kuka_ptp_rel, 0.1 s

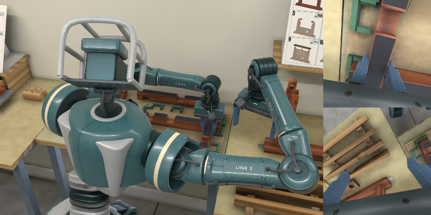R joints 134 75 -96 118 -61 115 -131, 310 -333 234, 0 0 -100, 0 100 0, 110. L joints 88 -5 -87 72 -93 92 -83, 444 -108 31, 1 0 -100, -34 94 0, 30. Torso joints 255. Base. Camera -558 -625 948, 65 48 -58, 58 -81 -2

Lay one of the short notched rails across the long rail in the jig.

L: PTP_REL {A1 -0.09, A2 0.13, A3 0.08, A4 0.02, A5 0.11, A6 -0.10, A7 -0.62}
L: GRIP(44.4)
